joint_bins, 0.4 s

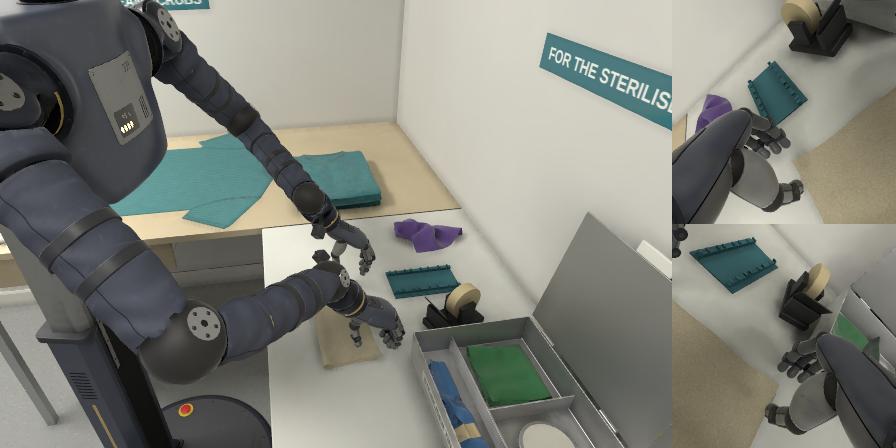R joints 46 22 -88 78 21 -45 57, 520 -26 900, -5 0 -100, 92 39 -4, 42, tips 15 19 125, 21 75 125, 4 76 125, -13 75 122, -28 78 109. L joints 22 40 -63 97 5 -59 73, 471 192 899, -4 -3 -100, -99 -13 4, 42, tips 15 -18 124, 21 -75 125, 4 -75 126, -13 -76 121, -27 -78 109. Torso joints 937. Base. Camera 496 -663 1611, -6 83 -56, 100 6 -1

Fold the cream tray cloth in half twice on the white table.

132 142 122 148 129 136 113 112 128 128 128 128 128 128 128 128 128 128 128 128 128 128 128 122 135 129 144 119 120 132 112 128 128 128 128 128 128 128 128 128 128 128 128 128 128 128 128 128 128 128
